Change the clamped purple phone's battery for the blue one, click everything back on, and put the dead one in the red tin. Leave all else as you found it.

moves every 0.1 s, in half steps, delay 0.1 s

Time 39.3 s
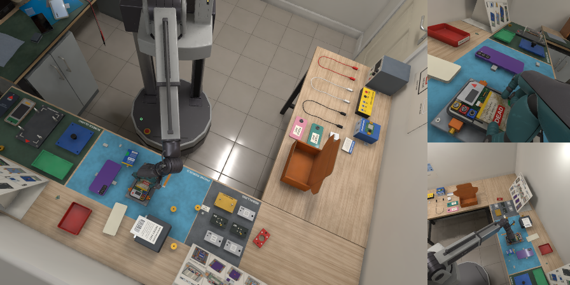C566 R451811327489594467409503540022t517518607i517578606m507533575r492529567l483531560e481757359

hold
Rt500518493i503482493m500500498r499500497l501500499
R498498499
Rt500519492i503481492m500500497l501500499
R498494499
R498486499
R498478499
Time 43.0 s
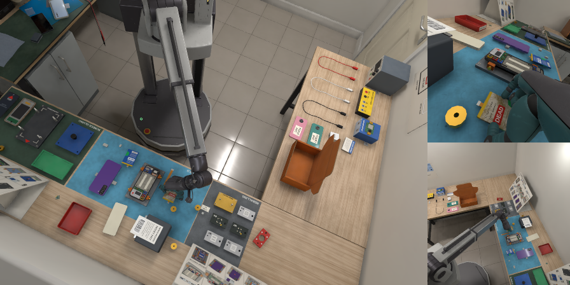C566 R482817315488594468407501538023t516518608i516580608m507533570r493529564l482531557e509764347

hold
Ri499505502
R496496499i499506502
R496480499
R491460503
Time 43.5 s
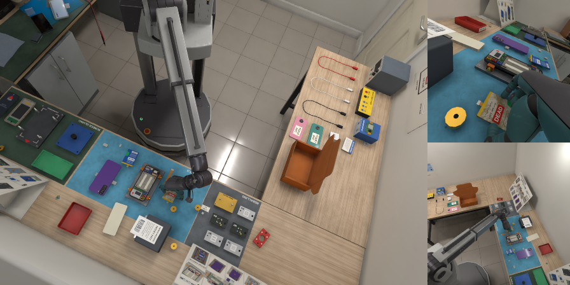C566 R482816315488594469407501538027t516517608i515584611m507533570r493529564l482531557e509763347

R481446515t499498500i500498498m500501508r499499505l501500504
R465452531t500498500i501496496m499501511r499499507l501499507
R445470548500496500500t500498499i501496496m499502511r499501510l500501507
R431486558498494499500m499503508l500501505
R428496561499496497500t500500499m500502506r500502505l500501503
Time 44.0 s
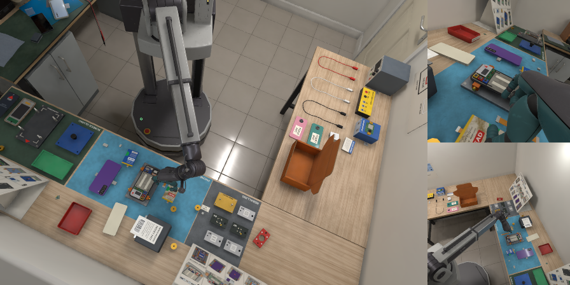C566 R472805323490594468407502536028t515515608i516581608m506534581r492529572l482530563e501753355

R426500563500496500500m500502505r500502504l500501506
R426500563500494500500l500501506
R428500563500494500500
R428500563500496500500l500501502
R428500563500496500500
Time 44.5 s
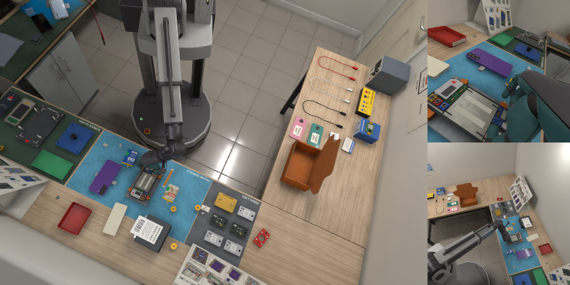C566 R452805341492594466405503531029t515515607i516581607m506536586r492532578l482532570e483751375

R428500561500496500500
R434504557
R443510549502498501500
R454514538
R466514527
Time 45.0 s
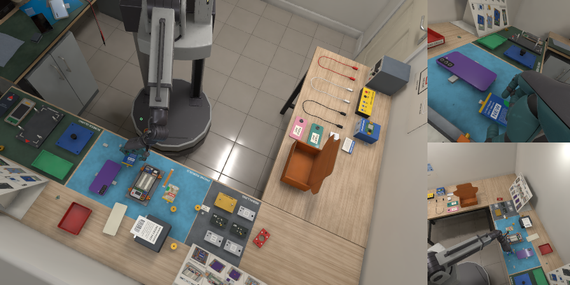C566 R435806357494594466404504527029t515515607i516581607m506537586r492532578l482532570e467751392

R478512518
hold
hold
hold
hold
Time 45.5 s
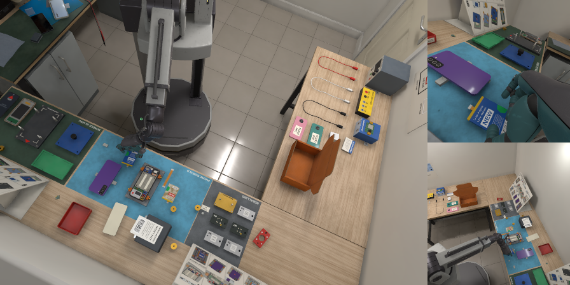C566 R431808360494594466404503527029t515515607i516581607m506537586r492532578l482532570e463752396

R497518497500504500500
R495534494500508500500
R497536495500506500500
R499528497500504500500
R498516499
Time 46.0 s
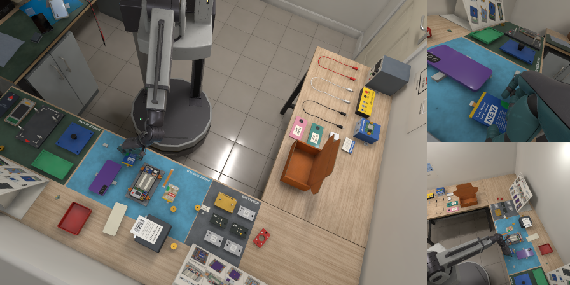C566 R431815360492594467405503531029t515515607i516581607m506537586r492532578l482532570e463757394

hold
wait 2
Rt501504499i501496498
Rt501505498i501495498
Rt501505498
Rt500499500i500496499
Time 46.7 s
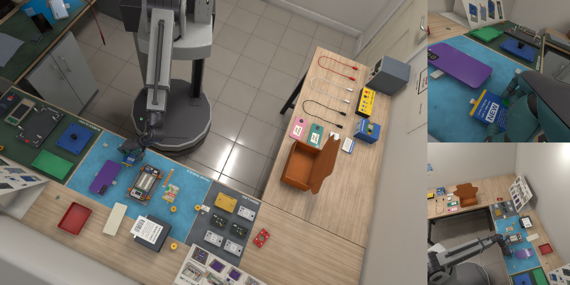C566 R431816360492594467405503532025t516518606i516578606m506537586r492532578l482532570e463759394

Rt500502500
Rt500508499i501490497m500498497r500499496l501500497
Rt500514496i502486495m500498496l501499496
Rt500515496m500498496r500499496l502499496
Rm500498496r500499496l502499496
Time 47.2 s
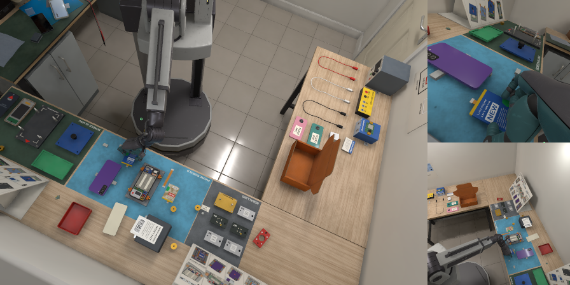C566 R431816360492594467405503532024t516518607i516578605m506535584r492531575l482532567e463759394

Ri502485495m500498496r500499496l502500496
R499498497m500499496r500499496l501499496
R499492497m501499496r500499496l501499496
R501484498m501499496r500499496l500499496
R500476500m501499496r500499496
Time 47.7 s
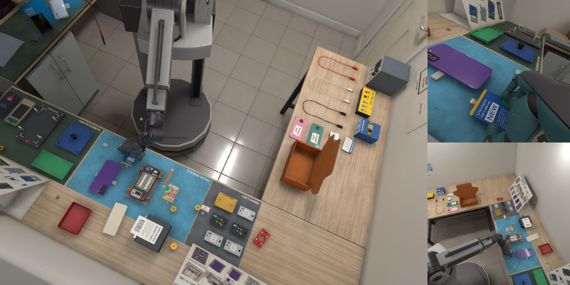C566 R431814360492594467405503532023t516518608i516578605m507533578r492529570l484530561e463758394

R498470499m500499496r500499496
R499470497m500499496r500500496l500501499
R501478498
Rm500500497r500500497l500501499
hold
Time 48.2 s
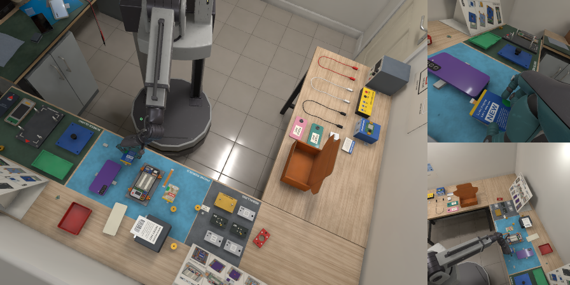C566 R431807360492594467405503532022t516518608i516578605m507531572r492529566l483531557e463752394

Rt500515495m500501498r500500497
hold
R506500489
R517500474500502500500
R530500457500504500500
R542500440500504500500
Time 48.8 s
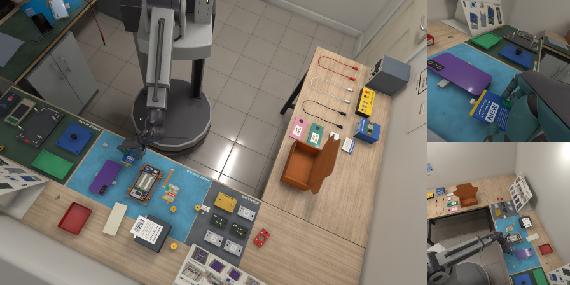C566 R433807357492594467406503533022t516518608i516578606m507532570r492529564l483531557e465752392

R550500428500504500500
R554500423500506500500
R551502426498506499500
R545504437498504499500
R535506448
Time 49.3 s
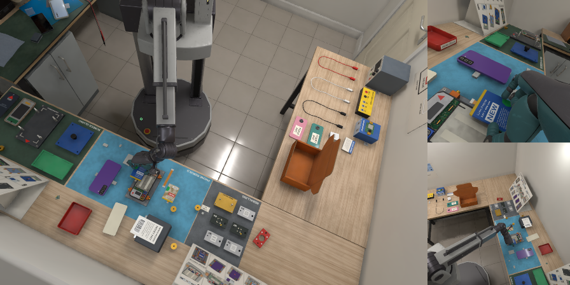C566 R446808338489594467407503538022t516518608i516578606m507532570r492529564l483531557e477754372

R527508462500500500500
R515508478
R505504491
hold
hold
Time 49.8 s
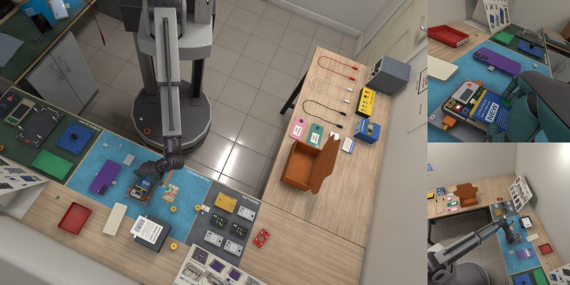C566 R452809329489594467408502538022t516518608i516578606m507532570r492529564l483531557e483756362

R498506499498500499500
R497512501
R497512501
R498512499
R498516499
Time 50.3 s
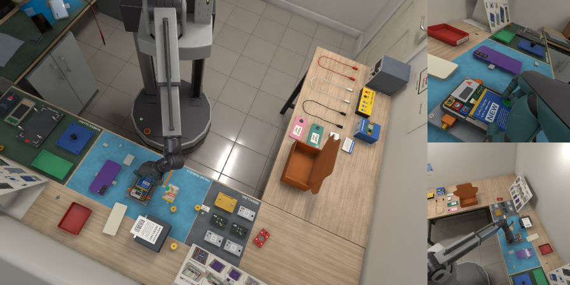C566 R452811330489593466408503538022t516518607i516578606m507532570r492529564l483531557e482757363

R498520499
R498524499
R498528499
hold
R498524499
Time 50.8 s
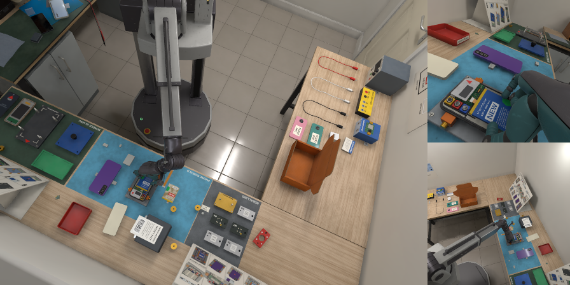C566 R453812330489593466407503538023t518518607i517578604m507532570r492529564l483531557e483758363

R498514499
R498504499
R498498499
R498494499
R498492499t501515495
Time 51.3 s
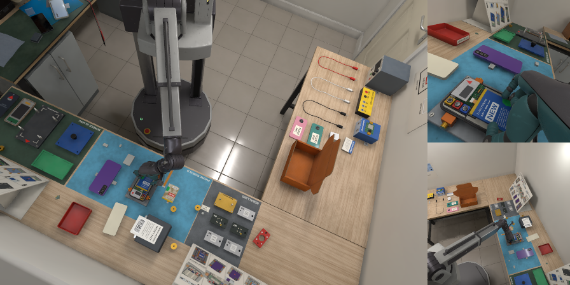C566 R452811330489593466408503538022t517518607i516578605m507532570r492529564l483531557e483758363

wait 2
R498496499t501511496i502489496
Rt500504499i500496499r500500499
Rt500499500i500501500r500500499
Rr499500500
Rt500499501i500502500r499500500
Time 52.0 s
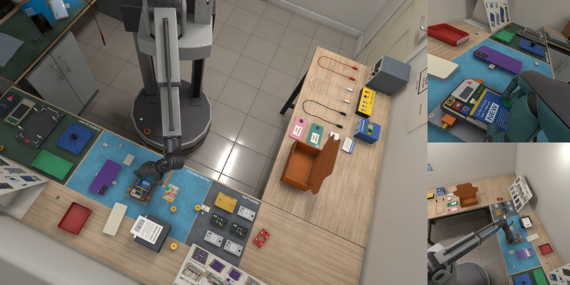C566 R452811329489593466408503538023t516518608i516578606m507532570r492529564l483531557e482757363

R500498500t500498501i500502501m500500501r500500501l500500501
R502484501t499497500i499503502m500501508r500500505l500500502
R507474504i499502502m499501511r500502509l500500509
R525480514m499502511l500501510
R546490527500502500500m499503509r499502508l500501510
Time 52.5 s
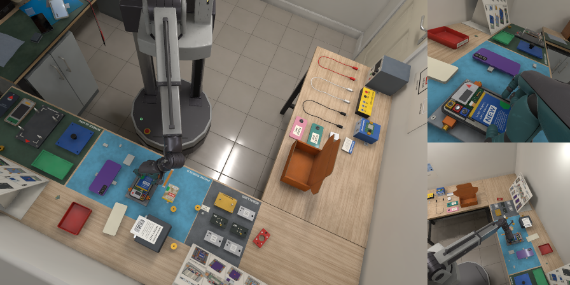C566 R453807330489593466408503538027t515515608i516581607m507533576r492529569l483531559e483754364

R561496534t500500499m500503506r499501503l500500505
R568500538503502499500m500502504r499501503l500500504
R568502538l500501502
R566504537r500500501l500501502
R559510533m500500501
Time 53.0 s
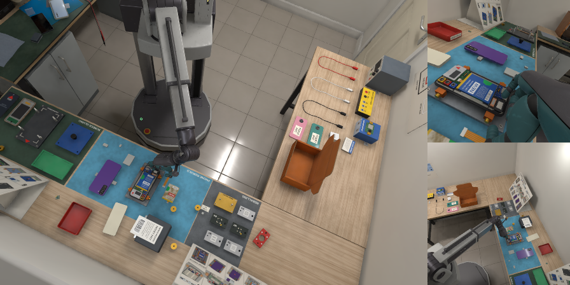C566 R470806339489594467408503540029t515514607i515581608m506536586r491531577l482531569e497752372

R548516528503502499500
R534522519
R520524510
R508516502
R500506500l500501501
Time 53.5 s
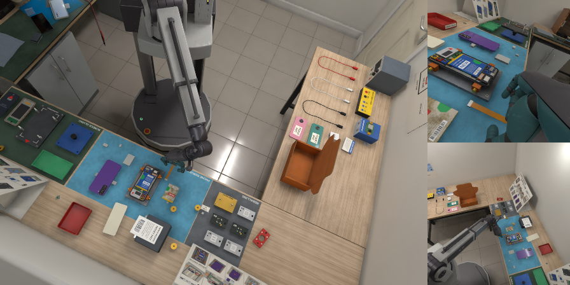C566 R482811346489594467409503541029t515514607i515581608m506536587r491531578l482532570e507756377

hold
hold
R501500517t501502499i501498497
R504500535t501506498i501494497
R505506537t501508497i501491498
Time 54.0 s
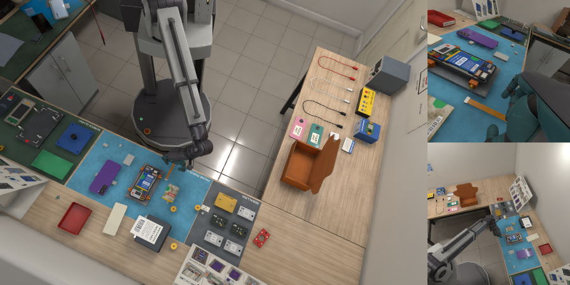C566 R483811349489594468409503541028t516515607i516580606m506536587r491531578l482532570e507757379

R505514531t501510497i501490499
R502518515t501507499i501495500
R499518504500498500500t501508498i501492497m500500498r500499498l501500499
R498518499t500499500i500499500m500501500r500500499l501500501
R498514499t500501500i500496500
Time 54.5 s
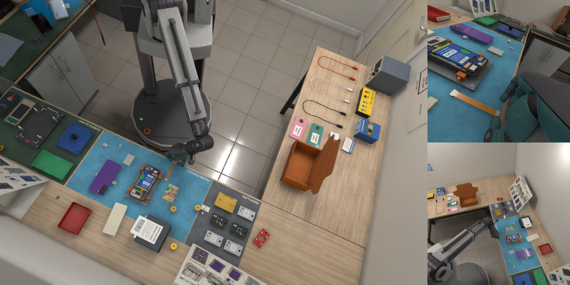C566 R484815355489594467408503540010t517527604i518569604m506536586r491531578l482532570e508759385

R499512497m500500501l500500501
R499512497t500503500
R498512499t501511496i502489495m500499498r500499498l501500499
R498512499t501500500i500499500m500500501r500499500l501500501
R498508499t501504499i501496499m500500499r500500499l501500500
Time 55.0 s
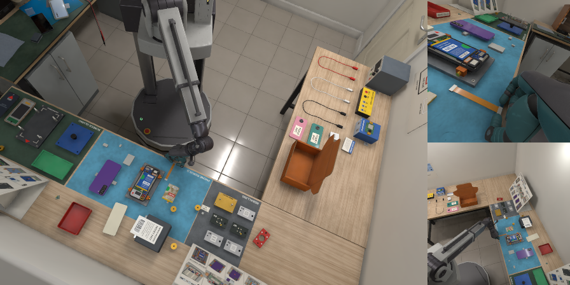C566 R484819355489594467408503540002t517532603i519562603m506536586r491531578l482532570e508763385

Rt500496502i499506503m500501501r500500501l500500501
hold
Ri499506502
Rt500501500i500500501r500500499
Rt500505500i500497500
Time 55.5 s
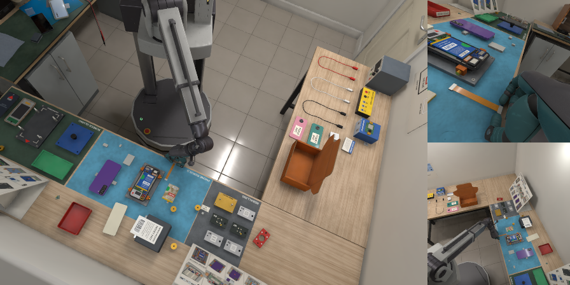C566 R484819355489594467408503540006t518530604i518564604m506537587r491531579l482532570e508763385

hold
Rt500504500i500496500
Rt500503500i501496500
Ri501496500
Rt500502500i501496499
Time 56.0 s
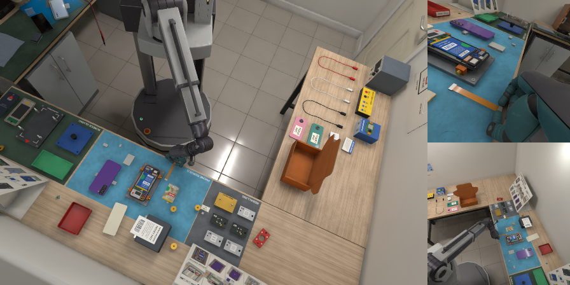C566 R484819355489594467408503540000t518535604i519559604m506537587r491531578l482532570e508763385

Rt500499499i500499499
Rt500502498i500497498m500499498r500499497l501500498
Rt500503498m500498496r500499496l502499496
Rt500506498i501495498m500498496r500499496
Ri501494497m500498496r500499496l502500496
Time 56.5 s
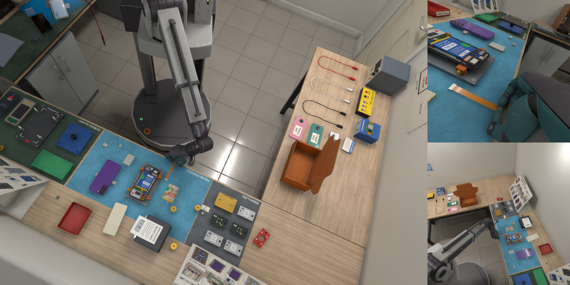C566 R484819355489594467408503540000t518536604i519558603m506535584r491530576l482531568e508763385

Rt500506497i501493497m500498496r500499496l502500496
R499498497m500498496r500499496
R499492497m500499496r500499496l501499496
R498484499t500505497i501494497m500499496r500499496l500499496
R498478499t500503498i501496498m500499496r500499496
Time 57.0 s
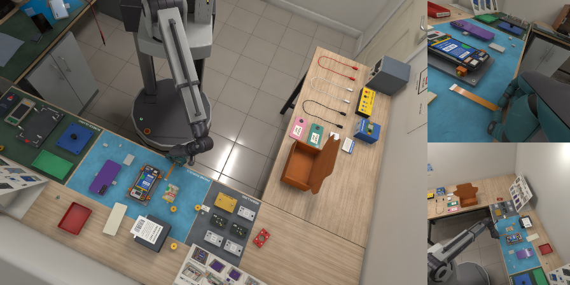C566 R484818355489594467408503540000t518536605i519558604m507533578r492529571l484530562e508762385

R498468499t500502498i501497498m500499496r500500496l500501499
R499458497m500500498l500501501
R499460497m500501500l500501502
R498468499r500501499l500500503
R498480499
